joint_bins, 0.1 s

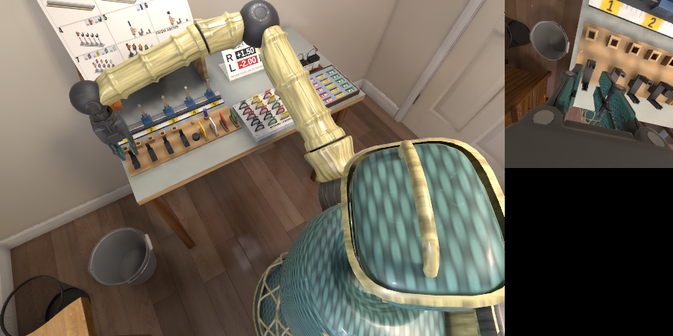R joints 129 41 54 96 117 80 -90, 771 -236 91, 0 0 -100, -72 -70 0, 30. Torso joints 408. Base. Camera 232 148 817, 14 -49 -86, -97 -26 -1

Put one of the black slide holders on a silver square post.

128 128 128 129 128 128 129 68 128 128 128 128
